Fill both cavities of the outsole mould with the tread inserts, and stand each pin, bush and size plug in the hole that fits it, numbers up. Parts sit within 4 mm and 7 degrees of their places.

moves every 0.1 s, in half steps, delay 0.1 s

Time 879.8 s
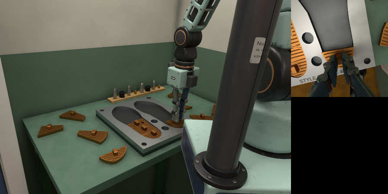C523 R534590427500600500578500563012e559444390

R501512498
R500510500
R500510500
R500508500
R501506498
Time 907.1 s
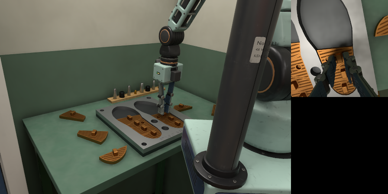C523 R523591445500600501578500563020e556451402

R553478524500520500500
R579494533500530500500
R598500540500538500500
R606500543500542500500
R610502544500544500500
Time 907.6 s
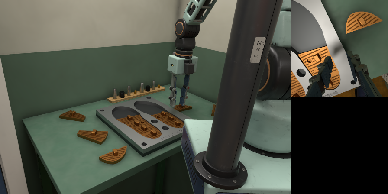C523 R539585451500600501590500544036e564448399

R611502547500544500500
R611500547500544500500
R610498544501542498500
R608500543501542498500
R596502539501536498500
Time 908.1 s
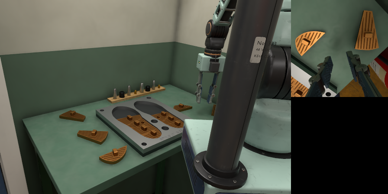C523 R569585464499600500600501505036e574451404

R574504531501528498500
R546510519503518499500
R523520508503510499500
R506526502
R499520502
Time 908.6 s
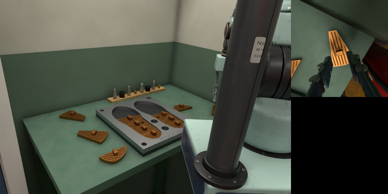C523 R586588471500600501598501481036e580455408

R500512500
R500504500
hold
hold
hold
R500508500
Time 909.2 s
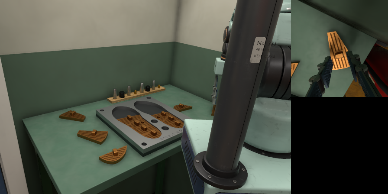C523 R586591471500600502598500481036e580456410

R499516502497500501500
R499524502
R499524502
R500518500
R500512500500498500473
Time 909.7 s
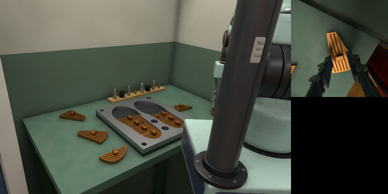C523 R586595471500600500598501481036e581459413

R502508501
hold
hold
hold
hold
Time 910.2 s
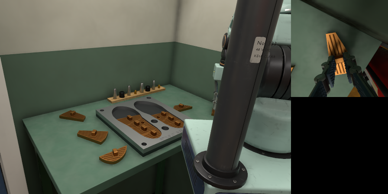C523 R586597471500600500598500482020e581460414

hold
R498486499
R491468497500496500500
R469442491500480500500
R443426486500460500500
R413444477501438498500
